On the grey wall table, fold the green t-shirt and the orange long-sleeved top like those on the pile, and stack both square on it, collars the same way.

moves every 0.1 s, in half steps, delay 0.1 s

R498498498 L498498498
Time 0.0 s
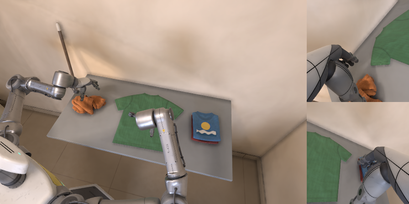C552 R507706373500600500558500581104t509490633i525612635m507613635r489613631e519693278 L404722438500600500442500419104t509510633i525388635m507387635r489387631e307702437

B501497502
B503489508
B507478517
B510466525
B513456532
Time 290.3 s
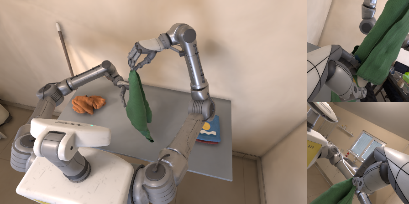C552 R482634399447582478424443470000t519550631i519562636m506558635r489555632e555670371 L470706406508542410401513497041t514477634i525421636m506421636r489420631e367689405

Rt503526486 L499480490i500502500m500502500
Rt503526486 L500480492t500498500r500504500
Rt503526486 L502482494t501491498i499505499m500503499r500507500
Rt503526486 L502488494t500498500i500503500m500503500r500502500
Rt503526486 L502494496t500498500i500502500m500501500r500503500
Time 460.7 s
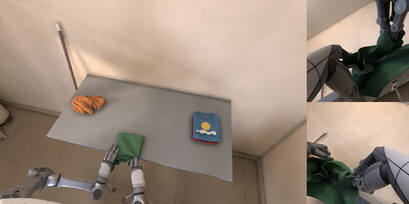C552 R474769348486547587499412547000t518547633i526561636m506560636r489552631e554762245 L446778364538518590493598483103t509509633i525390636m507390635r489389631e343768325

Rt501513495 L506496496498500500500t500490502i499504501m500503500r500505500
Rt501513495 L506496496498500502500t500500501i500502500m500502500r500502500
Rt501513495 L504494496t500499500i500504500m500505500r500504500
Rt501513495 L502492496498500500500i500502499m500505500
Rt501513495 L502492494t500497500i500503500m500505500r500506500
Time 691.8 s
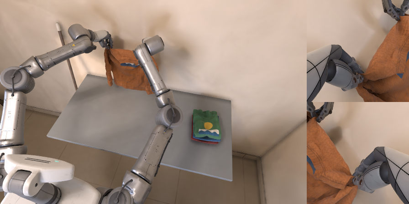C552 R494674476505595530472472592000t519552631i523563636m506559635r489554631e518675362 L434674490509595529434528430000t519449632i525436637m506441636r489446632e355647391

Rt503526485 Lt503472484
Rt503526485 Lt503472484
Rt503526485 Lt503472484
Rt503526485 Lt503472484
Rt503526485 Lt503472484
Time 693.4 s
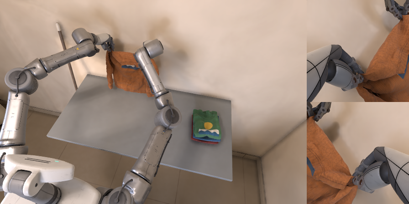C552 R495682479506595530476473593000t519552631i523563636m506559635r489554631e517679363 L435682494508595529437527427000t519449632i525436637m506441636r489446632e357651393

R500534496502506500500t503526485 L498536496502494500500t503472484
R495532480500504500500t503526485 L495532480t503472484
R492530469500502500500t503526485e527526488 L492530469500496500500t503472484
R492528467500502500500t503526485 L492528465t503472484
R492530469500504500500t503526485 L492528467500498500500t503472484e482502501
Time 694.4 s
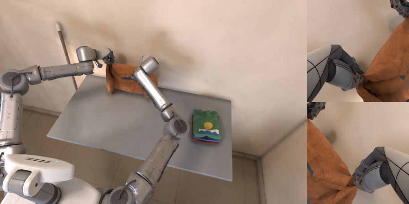C552 R493700470508595529483472595000t519552631i523563636m506559635r489554631e528694357 L433700484505595530442527423000t519449632i525436637m506441636r489446632e345653392

R491536453498502502500t503526485 L489536453496498498500t503472484
R489538455498502502500t503526485 L489536455t503472484e476512499
R488538457496502502500t503526485 L489538455496498500500t503472484
R488538457496502502500t503526485 L489538455t503472484
R489536455t503526485 L489538455496498500500t503472484
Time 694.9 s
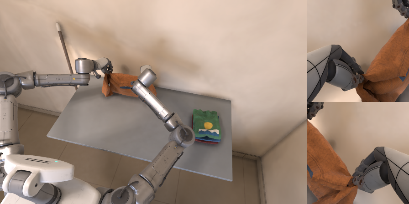C552 R490712457507596528486474595000t519552631i523564636m506559635r489554631e536705350 L429711471506596528444526421000t519449632i525436637m506441636r489446632e335657391

R491536455498502502500t503526485 L489538455t503472484
R491536455498502502500t503526485 L489538455498498500500t503472484
R489538455498502502500t503526485 L489536455498498500500t503472484
R489538455496502502500t503526485 L489538455496498498500t503472484
R489536455496502502500t503526485 L491536455t503472484e488518501
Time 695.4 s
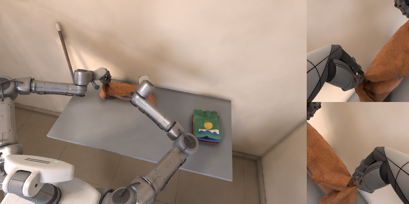C552 R487721447506596527487474596000t519552631i523564636m506559635r489554631e540711345 L427721461506596527446525420000t519449632i525436637m506441636r489446632e329662391

R489534455496502502500t503526485 L489534455496498500500t503472484
R491532453496504502500t503526485 L489532455494496502500t503472484
R489530453494504502500t503526485 L489532453492496502500t503472484
R489530453494502502500t503526485e509512484 L489530453494496502500t503472484
R489530453494502502500t503526485 L489530453494496502500t503472484
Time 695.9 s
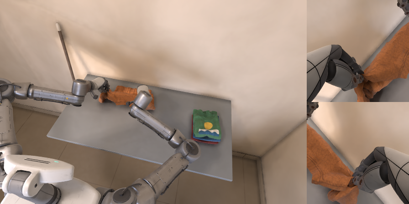C552 R485730436506597523491477597000t519552631i523564636m506559635r489554631e543718340 L424730450505597523448522417000t519449632i525436637m506441636r489446632e325665390

R489528453494504502500t503526485 L489530453494496502500t503472484
R489530453492504502500t503526485 L489530453494498502500t503472484
R487530453492504502500t503526485 L489530453494498502500t503472484e496508500
R489532453494504502500t503526485 L489532451494496502500t503472484
R489530453494504502500t503526485 L489530451494496502500t503472484
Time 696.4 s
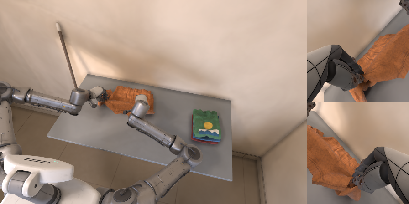C552 R481740422505598517495483598000t519552631i522564636m506559635r489554631e546724334 L421739436504598518451517415000t519449632i525436637m506441636r489446632e322669390

R489530453494504502500t503525485 L489530453494496502500t503472484
R489530453494504502500t503525485 L489530455494496502500t503472484
R489530453494502502500t503526485 L489530453492496502500t503472484
R489528453494502502500t503526485 L489528453492498502500t503472484
R487526453490504501500t503526486 L489526451490496503500t503472484e502504502
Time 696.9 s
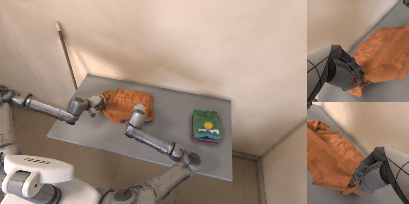C552 R479748410503599512498488599000t519552631i522564636m506559635r489554631e547730329 L418748424502599512454512412000t519449632i525436637m506441636r489446632e320674390

R487522453486508501500t503525486 L489522451488494503500t503472484e508498502
R489520451486508503500t503525485 L489518453488492503500t503472484
R489518451486506503500t503525485 L489520451486492505500t503472484
R489518451484506503500t503525485 L489520451486494505500t503472484
R487518453484508503500t503525486e498504500 L489518451486494505500t503472484
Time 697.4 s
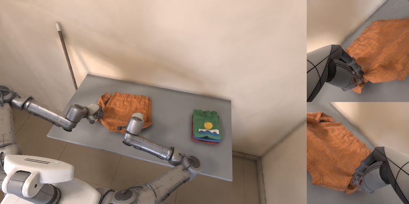C552 R475754397501600501504499600000t519552631i522564636m506559635r489554631e546733327 L415754411499600501459500409000t519449632i525436637m506441636r489446632e320674391

R489520453486508503500t503525486 L489518451486492505500t503472484
R489520455486506501500t503525486 L489520453486492503500t503472484
R494526470490506501500t503525486 L494526472490494501500t503472484
R496528492t503525486 L498530492496496502500t503472484
R500534504498504500500t503525486 L500534504498496502500t503472484e514520509
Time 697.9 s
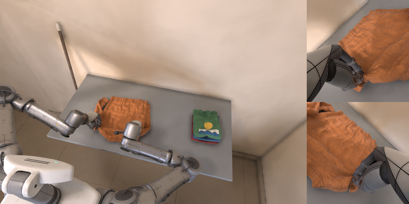C552 R473760387499600491509510599000t519552631i522564636m506559635r489554631e545736326 L413759401497600491464490407000t519449632i525436637m506441636r489446632e321676391

R502534504498506500500t503525486 L502532506500496500500t503472484e514522507
R502520502500504500500t503525486 L500520502500496500500t503472484e510518505
R500506498t503525486 L498506498t503472484e504508502
Rt503525486 Lt503472484e504502500
Rt503525486 Lt503472484
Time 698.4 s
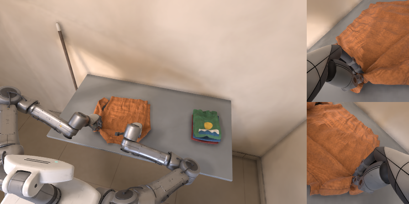C552 R473766388499599489513511599000t519552631i522564636m506559635r489554631e544739325 L413766402496599490467489406000t519449632i525436637m506441636r489446632e323680393

Rt503525486 Lt503472484
Rt503525486 L500498500t503472484
Rt503525486 L500500498t503472484
R500504498506500498500t503525486 L498506498506500498500t503472484
R500512496510500499500t503525486 L498512496510500497500t503472484
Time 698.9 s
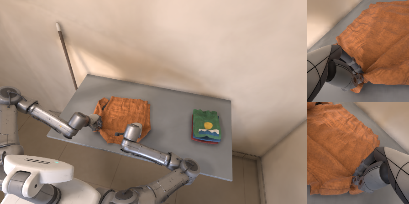C552 R473766388499599490512511599000t519552631i522564636m506559635r489554631e545739325 L413766402496599490467489406000t519449632i525436637m506441636r489446632e323681393

R500516494512500499500t503525486 L498514496512500495500t503472484
R500516494514500499500t503525486 L496516494512500495500t503472484
R500516494514500499500t503525486 L496516496512500497500t503472484
R500514496512500499500t503525486 L496516496510500497500t503472484
R500510496t503525486 L498510496506500496500t503472484
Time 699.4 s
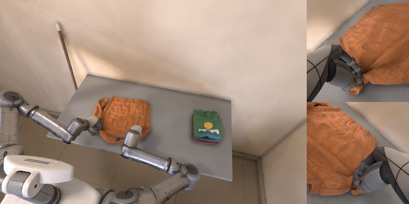C552 R474770388500600501513499599000t519552631i522564636m506559635r489554631e545743319 L413770402500600500467500406000t519449632i525436637m506441636r489446632e322688393

Rt503525486 Lt503472484
Rt503525486 Lt503472484
Rt503525486 Lt503472484
Rt503525486 Lt503472484
Rt503525486 Lt503472484
Rt503525486 Lt503472484
R500502498t503525486 L500502498t503472484
Rt503525486 Lt503472484
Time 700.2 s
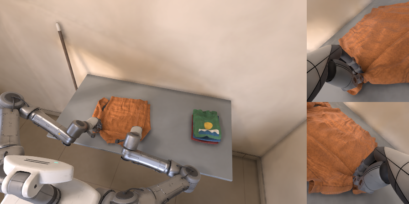C552 R474771388500600503512497599000t519552631i522564636m506559635r489554631e545745318 L413771402501600503467503406000t519449632i525436637m506441636r489446632e321691393

Rt503525486 Lt503472484
Rt503525486 Lt503472484
Rt503525486 Lt503472484
Rt503525486 Lt503472484
Rt503525486 Lt503472484
Rt503525486 Lt503472484
Rt502525486 Lt503473485i496525489
Rt501517492i500481493m500493497r500502500 L498500498t502481491i497520492m500508496r500498500
R498500496t499501500i501490497m500498499r500505500 L498500496t499497498i497511496m500503498r500496500
R498500494t497487503i502499499m500504500r500508500 L498500494t498512502i496501498m501497499r500492500
R498502492i500497499m500502501r500506500 L498500492t498510503i498504499m501500500r500495500
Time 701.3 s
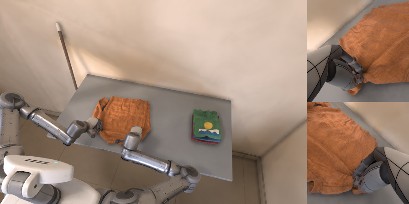C552 R474771388500600503512497599000t519552631i525564637m506559635r489556631e545745318 L412771402501600503467503406000t519449632i527437637m506441636r489445631e321691393

R498502492t497483503i500500498m501505500r500507500 L496500492t497514503i498501499m501496500r500492500
R498500492i500500499r500503500 Lt498510502i499499500r500496500
Rt498487502i500505500m500507501r500505500 L498498496t499508500i499495499m500494500r500494500
R498502494i500503501m500505501r500502500 L498498494t500499499i500498499m500499500r499500500
R498502492t498488500i500506500m500505500r500505500 L498498494t500500499i500495499m500497500r500497500
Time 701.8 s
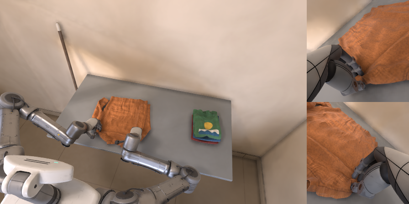C552 R474772386500600503513497599014t516535634i525564635m507566635r489565631e545745317 L412772400501600503467503406014t516466635i524436635m507435635r489435631e321691392

R498502492t499491500i500502500m500502500r500502500 L498500494r500498500
R500502492t498489500i500505500m500505500r500505500 L498500494t499504500i500493500m500495500r500494500
R500502492 L498498494t500502500i500497501m500497500r500497500
Rt498489500i500507500m500508500r500507500 L498498494t499505500i500496501m500495500r500495500
R498502494t498489500i500508500m500509500r500506500 L498498494t499507500i500495501m500493500r500493500
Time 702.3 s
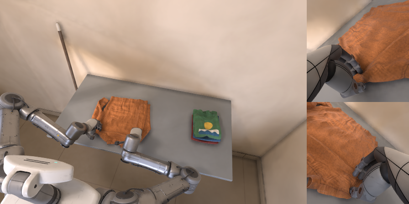C552 R473772385500600503512497599027t515527634i525569635m507571635r489570631e545745316 L412772399501600503467503406021t516467634i524429635m507431635r489431631e321692392

Ri500508500m500508500 Lt499507500r500493500
hold
Rt500503500i500498500m500499500r500498500
Rt501515498i499491499m500494499r500495500
Rt502527494i499484497m500490498
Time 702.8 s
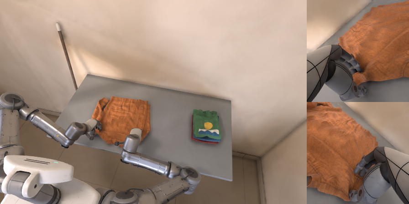C552 R473772384500600503513497599041t514521633i525577635m507579635r489576631e545746316 L411772399501600503467503406033t514474634i525425636m507425635r489424631e320692392

R500500498t503534489i499482495m499489497
Rt501520494i499489497m500493499r500497500
Rt499503500i500497500r500495500
Rt497495503i500499501m500500501r500495500
R498494498t497493503i500500501m500500501r500496500 L500494496t500501500i500498500m500498500r500499500
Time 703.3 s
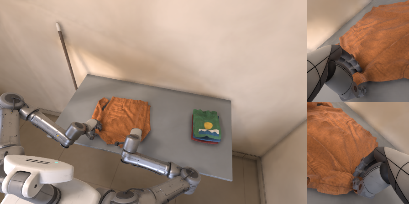C552 R473772384500600503512497599002t519548628i524563633m507568633r489569631e545746316 L411772399501600503467503406034t514474634i525425636m507425635r489424631e320692392

R498478498t497490503i500504501m500503501r500501500 L500478496t500502500r500498500
R498460498t498489503i501506501m500503501r500504500 L500460498t500501500r500499500
R500452498t497486503i501511501m500507501r500509500 L500452500t500503500i500498500m500498500r500497500e498456498
R504450500t497486502i501512501m500509501r500511500 L494452502e496438496
R521452509500494498500t498489501i500510501m500508501r500509500 L481452513500506502500e481432483
